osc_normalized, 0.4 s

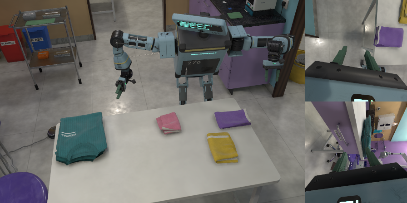R 211 -615 827, 91 -34 -23, 26 3 97, 55. L 423 384 1029, 37 -3 -93, -9 -100 0, 55. Base. Camera 1879 -402 2172, -76 2 -65, 6 100 -5

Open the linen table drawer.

[0.004, 0.000, -0.229, 0.000, 0.000, 0.000, 0.01, -0.001, 0.001, -0.003, 0.000, 0.000, 0.000, 0.01, 0.000, 0.000, 0.000]
